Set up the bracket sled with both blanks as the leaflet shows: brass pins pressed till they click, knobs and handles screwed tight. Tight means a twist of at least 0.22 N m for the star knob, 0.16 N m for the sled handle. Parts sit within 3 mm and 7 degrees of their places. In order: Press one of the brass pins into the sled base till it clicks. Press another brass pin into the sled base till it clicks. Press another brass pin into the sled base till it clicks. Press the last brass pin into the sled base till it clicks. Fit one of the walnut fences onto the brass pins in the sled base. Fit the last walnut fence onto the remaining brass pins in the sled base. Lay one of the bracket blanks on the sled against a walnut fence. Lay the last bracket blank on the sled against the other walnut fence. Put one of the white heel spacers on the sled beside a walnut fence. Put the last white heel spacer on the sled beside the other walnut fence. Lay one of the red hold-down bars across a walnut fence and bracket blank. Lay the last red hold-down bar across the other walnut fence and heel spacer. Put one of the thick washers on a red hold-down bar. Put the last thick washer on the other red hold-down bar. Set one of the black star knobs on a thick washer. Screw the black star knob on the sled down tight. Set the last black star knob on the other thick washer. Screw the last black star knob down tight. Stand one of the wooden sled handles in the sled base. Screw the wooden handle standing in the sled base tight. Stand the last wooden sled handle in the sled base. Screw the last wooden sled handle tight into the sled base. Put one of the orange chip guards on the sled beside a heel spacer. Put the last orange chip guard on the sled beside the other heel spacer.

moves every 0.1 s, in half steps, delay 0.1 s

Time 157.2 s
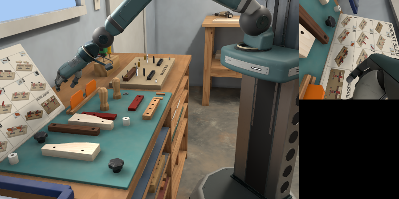C523 R419597500458583537430497428026t515518624i515575625m506543574e533498520

R498534405506476507500
R503536399508476506500
R505536401508476508500
R506534411507480509500
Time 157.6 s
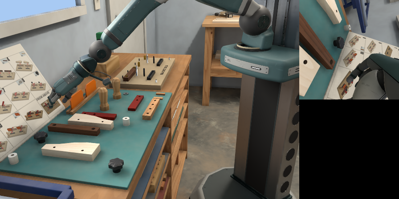C523 R418604479448578534444499417026t515518624i515575625m506543574e530506511

R508530425506482507500
R509522442504486505500
R510516454503490503500
R508510475501494502500
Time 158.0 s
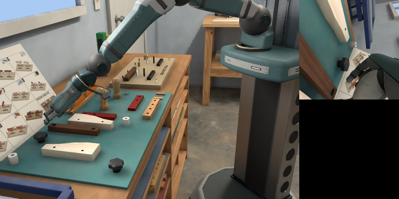C523 R418610463441575530455500411026t515518624i515575625m506543574e529514503

hold
hold
hold
hold
R499504517500502500500
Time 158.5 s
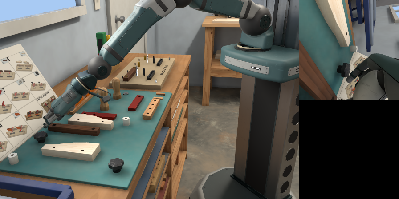C523 R418611461440574530456500410026t515518624i515575625m506543574e529516501

R496512530500504500500
R495522528
R499530519500502500500
R501528512
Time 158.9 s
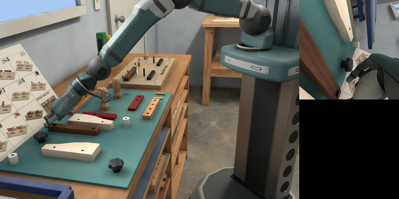C523 R417613465441574531454500411026t515518624i515575625m506543574e528517503

R502522508
R502512506
hold
hold
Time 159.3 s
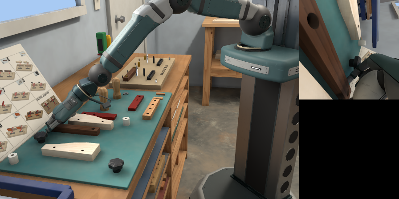C523 R417618466441574531454501411026t515518624i515575625m506543574e526520503

hold
R503500503
Rt500505500i500495500
hold
Rt500505500i500495500
Rt500504500i500495500
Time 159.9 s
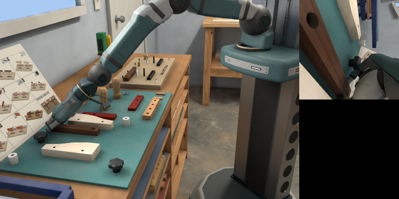C523 R417618466441574531454501411022t515521624i515572625m506543574e526520503

Rt500503500i500495500
Rt500503500i500495500
Rt500503500i500495500
Rt500504500i500495500
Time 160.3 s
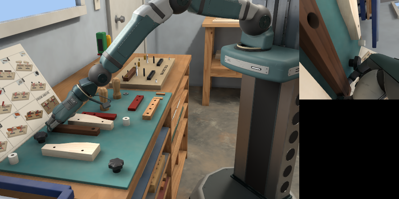C523 R417618466441574531454501411015t515525624i515567626m506543574e526520503

Rt500502500i500496499
Rt500510498i501489497m500500498
Rt502518495i503482494m500500497
Rt502521494i503481493m500500497
Rt502522494i503480493m500500497
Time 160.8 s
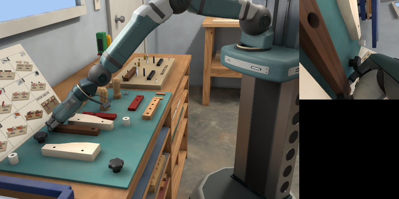C523 R417618466441574531454501411012t515526624i515563625m506543572e526520503

Rm500500497
Rm500500497
Rm500500497
hold
Rm500500497
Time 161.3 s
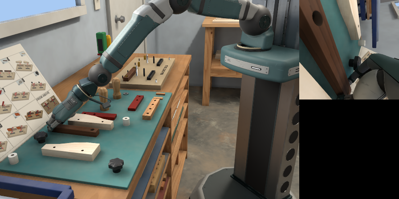C523 R417618466441574531454501411011t515527624i515563625m506544568e526520503

hold
R502498506497504497500t501517495i503483494m500500497
R499498511490512488500t501514496i503485495
R496498516486518481500t501512497i502487496m500501498
R494498516486520479500t501511497i502488497
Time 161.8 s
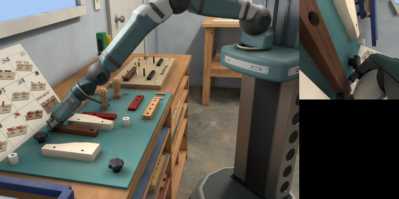C523 R417618467445578531450500413011t515527624i515564625m507544564e526521503

R496498516486520481500t501510497i501490497m500501499
R496498516484522482500
R497498518484522482500t501509498i501491497
R495498520485524483500t501509498
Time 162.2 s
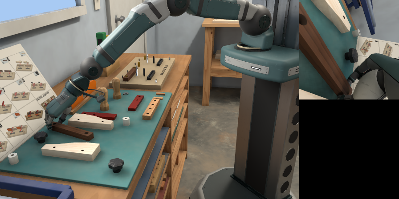C523 R416618469463588529437499422012t515527624i515563625m507545563e525523505

R495498520484524486500i501492498
R497498519484524486500t501509498
R497498519484524486500t501508498
R498498521484526488500
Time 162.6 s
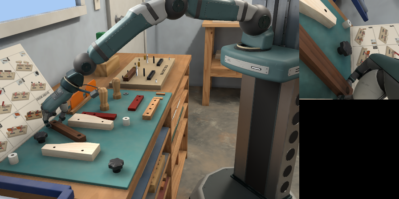C523 R415618472477594524425498434012t515527624i515563625m507545563e524526507

R500498523485526490500i501492498
R500498521485524492500
R500498516488518495500
R503500512
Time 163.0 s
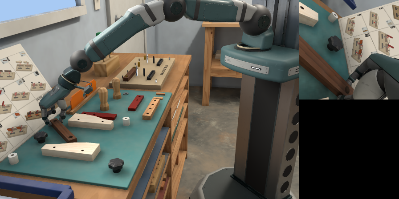C523 R414618475489598516414499450012t515527624i515563625m507545563e523528509

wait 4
Rt500504499i500496499
R505502505t499500500i500499500
Rt500498500i500502500
Rt500496500i500504500
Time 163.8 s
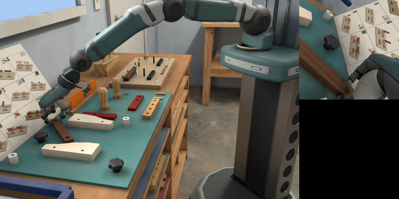C523 R414618476492599513411498455013t515526624i515564625m507545563e522528509

Rt500493500i500510500m500500502
Rm500497504
Rt500498500i500506500m500498508
R504496507i500501500m500499507
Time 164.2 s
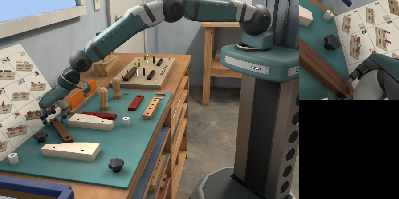C523 R414618476492599513411498455023t515520624i515572626m507544564e522528509

R504486507m500501506
R505474505m500501504
R505466505
R505466505
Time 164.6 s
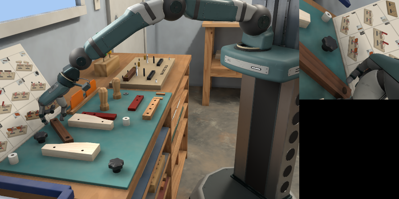C523 R414616476492599513411498455023t515520624i515573626m507543572e523526509

R504478507
R506494507
Rm500500501
hold
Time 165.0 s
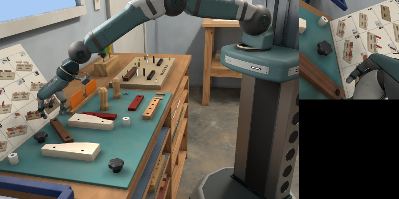C523 R414611476492599513411498455023t515520624i515573626m507543574e523523509

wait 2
Rt500499500i500502500
Rt500492502i501510502m499501510
Rt500481501i503520501m498514534
Rt501475500i507526499m497543548
Rt501475497i504521497m498557539
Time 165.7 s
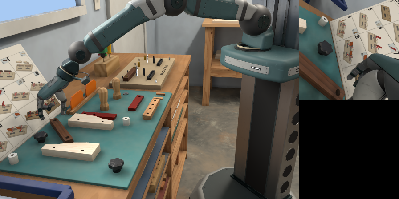C523 R414611476492599513411498455044t515509626i517587627m505547596e524523509

Ri506514497m502549518
Rt500491498m503527502
Rm502511499
Ri501501500
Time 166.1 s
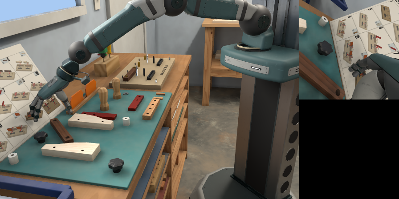C523 R414611476492599513411498455096t515489623i523605624m506602625e524523509

Rm500502500
hold
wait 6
R517494485499498498500t500512501i500490501m500492500
R528490465498496499500t500517501i500485501m500487500
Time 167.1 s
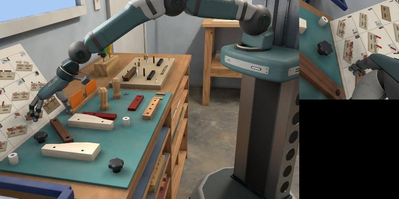C523 R414611476492599513411498455096t515488623i524606624m506606625e524523509

R533490455498494499500t500516501i500486500m500487500
R534496457499494498500t500513500i500488500m500487500
R534500457499494498500t500513500i500487500m500488500
R536504457498494499500t500513500i500487500m500488500
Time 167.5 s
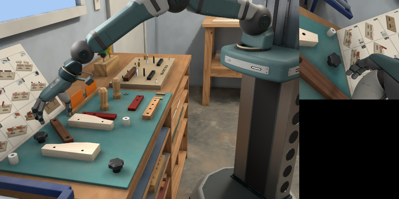C523 R419609467493599512412499452073t515504624i524591625m506593625e526519505

R533508462498496499500t500505500i500490500m500488500
R525510472499496498500t500503500m500495500
R515506486t500502500m500495500
Rt500503500
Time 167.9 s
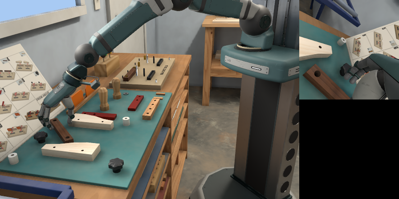C523 R425611457493599511415500448047t515515624i524576625m506578625e528518502

Ri500498500
R505500503i500499500
Rt500503500i500498500m500498500
Rt500501500i500501500m501500500
R506500507
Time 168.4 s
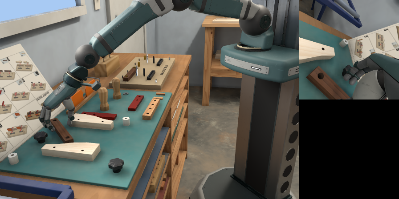C523 R426611456494599510415500448041t515519624i524574625m506575625e528518501

R508498508t500499500m500501500
R509498510
R508498508
hold
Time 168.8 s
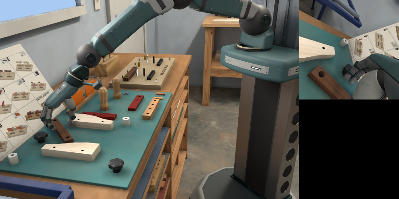C523 R427611457494599510415500448042t515518624i524575625m506576625e528517501

hold
R500518500
R497534497502498499500
R499536498
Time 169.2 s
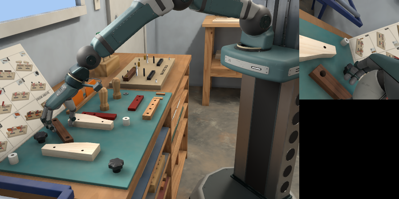C523 R427612457494599510415500448042t515518624i524575625m506576625e528518501

R503528503
R504516505
hold
hold
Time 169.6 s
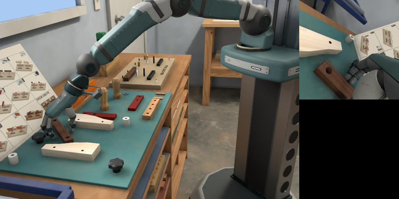C523 R426618457494599511415501447042t515518624i524575625m506576625e527523501

hold
Rt500505500i500496500m500496500
hold
Ri500495500m500496500
Rt500504500i500495500m500496500
Rt500504500m500496500
Ri500495500m500496500
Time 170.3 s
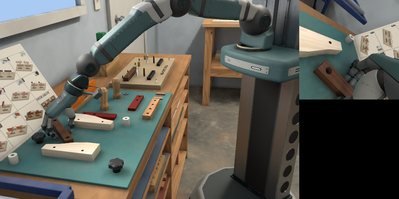C523 R426618457494599511415501447033t516523624i524570625m506571625e527523501

Rt500504500i500495500m500496500
Rt499504500i500495500m500496500
Rt499504500i500495500m500496500
Rt500499500i500500499m500495500
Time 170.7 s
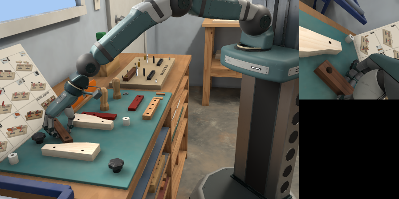C523 R426618457494599511415501447024t515527625i524565626m506566625e527523501

Rt501512497i499494498m500496498
Rt502524492i498489496m500491496
Rt504534486i498485495m499487493
Rt503532487m499487494
Ri498484495m499486494
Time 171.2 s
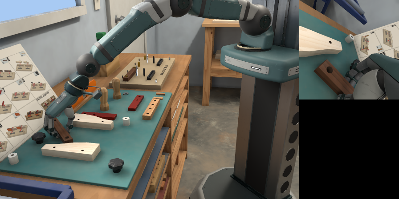C523 R426619457494599511415501447020t515529624i523564625m506564625e527523501

hold
hold
R503470518
R501442535500504500500
R497438565498510501500
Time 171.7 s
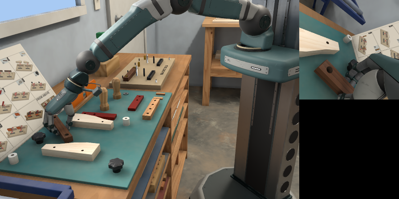C523 R426614459494599511415501448020t515529624i524564625m506564625e527520501

R496450590500512500500
R496458605500514500500
R497462609500516500500
R502464610500516500500
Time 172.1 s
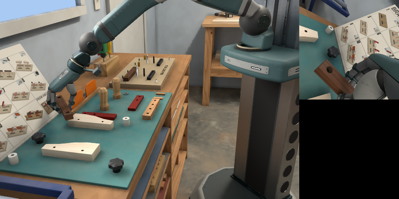C523 R425604477494599512410500456020t515529624i524564625m506564625e529508509

R505466613499516498500
R509468614499516498500
R512470615500516500500
R515474614500516500500
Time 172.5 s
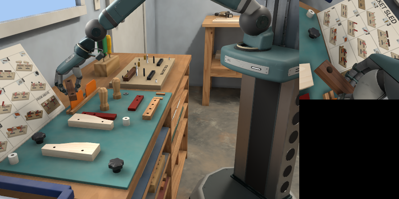C523 R426596500496599512405500468020t515529624i524564625m506564625e532499519

R520478615500516500500
R525482618499516498500
R527484619499518498500
R531488618500518500500
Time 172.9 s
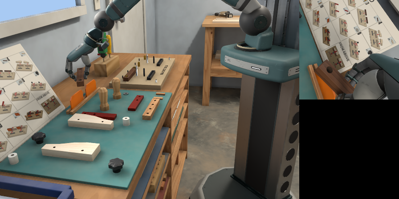C523 R431592523498599512402501481020t515529624i524564625m506564625e537491529

R537492618500516500500
R543496617500518500500
R546498618498518501500
R549500617500518500500
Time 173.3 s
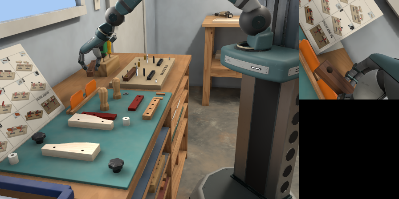C523 R439590545499599512400500495020t515529624i524564625m506564625e542486537

R555500613500518500500
R560500612500518500500
R563500607500518500500
R568500601500518500500
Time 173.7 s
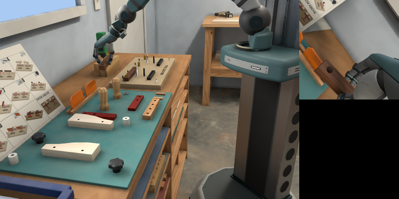C523 R450590567501599512400500509020t515529624i524564625m506564625e547482545

R571500598500520500500
R575500591500520500500
R579500582500520500500
R583500572501520498500
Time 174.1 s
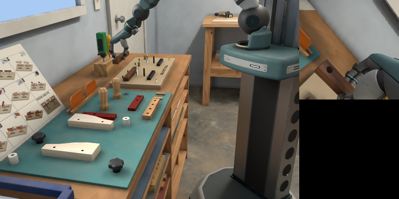C523 R465591589502599510403500524020t515529624i524564625m506564625e554477551

R582500564502520499500
R584500553504522499500
R584502549502522499500
R578504549502520499500
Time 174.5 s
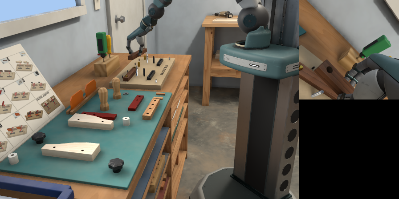C523 R484591605504599510408500539020t515529624i524564625m506564625e563473555

R570504543501518498500
R557504532501514498500
R542502517502512499500
R521500502
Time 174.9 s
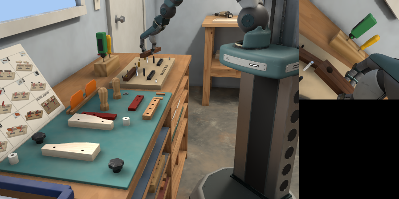C523 R499592614505599509413500550020t515529624i524564625m506564625e570471558

R505500495
R498502492
hold
hold
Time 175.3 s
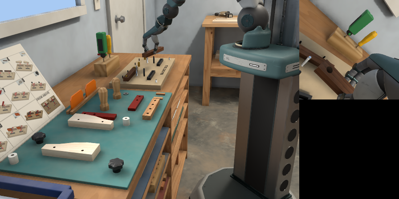C523 R501592615505599509414500552020t515529624i524564625m506564625e571470558

hold
hold
R492500486
R491500482500500500500
R490500480
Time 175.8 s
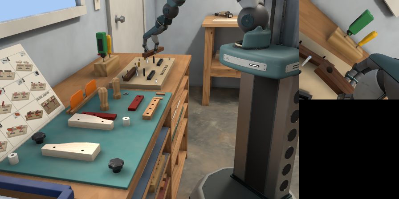C523 R501592615505599509414500551020t515529624i524564625m506564625e571470558

R491500482
Rt504530488m499485493
hold
hold
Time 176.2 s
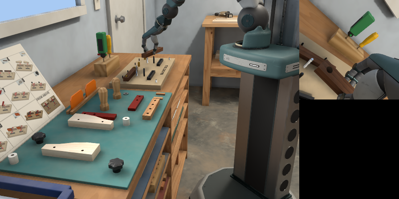C523 R500592614505599509414500551020t515529624i524564625m506564625e571470558

B500500501
B500500508
B500500518
B500500530
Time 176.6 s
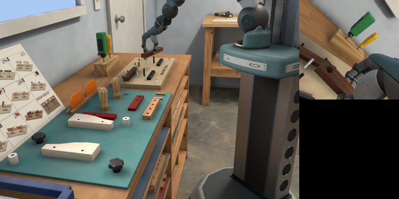C523 R499592613505599509414500550020t516529624i524564625m505564625e571470557

R496500487 B500500541
R494500487 B500500550
B500500558
B500500566
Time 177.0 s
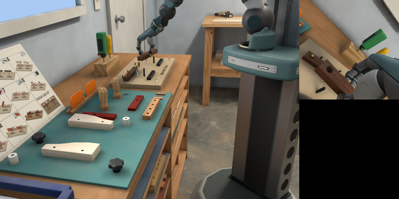C523 R493591595503599511408499540020t516529624i524564625m505564625e568471553

B500500571
R501498496500500500500 B500500575
B500500577
B500500578
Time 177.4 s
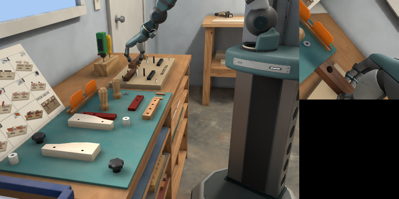C523 R482592569502599510402500520020t516529624i524564625m505564625e564473543

B500500576
R501498498 B500500573
B500500569
B499500565
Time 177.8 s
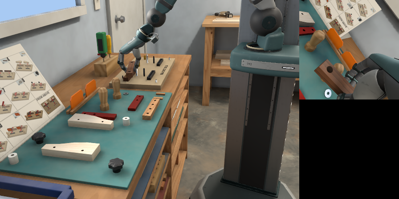C523 R478592539500600510400500497020t516529624i524564625m505564625e564473531

B500500556
R513496480 B501500546
B501500536
B500500525
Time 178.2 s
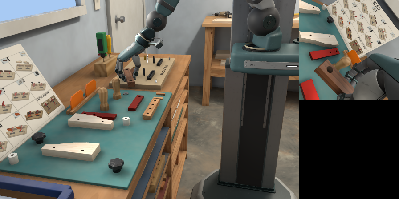C523 R479593515498600510402501479020t516529624i524564625m505564625e569471522

R511496487 B500500514
R503502489 B498500504
R499504488 B490500499
B479500499
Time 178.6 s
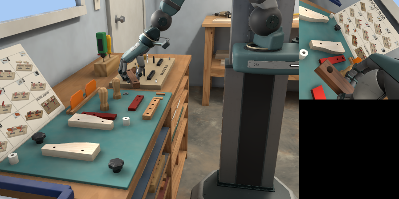C523 R483592509497599510403499474020t516529624i524564625m505564625e571471520

B468500499
B458500499
B450500500
B444500500
